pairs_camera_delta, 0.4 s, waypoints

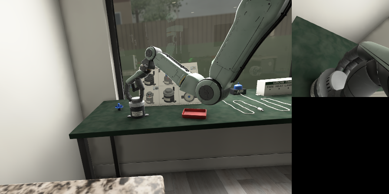R -58 7 859, 10 96 25, -90 -2 43, 45, tips 22 22 149, 31 85 150, 8 87 150, -14 49 71. Base. Camera 1104, -9 -96 -25

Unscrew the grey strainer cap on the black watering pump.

position x=+1 y=-2 z=+3 rotation rx=-3.9 ry=-36.2 rz=-9.5 grip=-15 thumb thumb_x=-2 thumb_y=+40 thumb_z=-12 index index_x=-2 index_y=-19 index_z=-5 middle middle_x=-1 middle_y=-19 middle_z=-6 ring ring_x=+0 ring_y=+3 ring_z=-4 | base forward=+1 left=+0 turn_left=+0.0
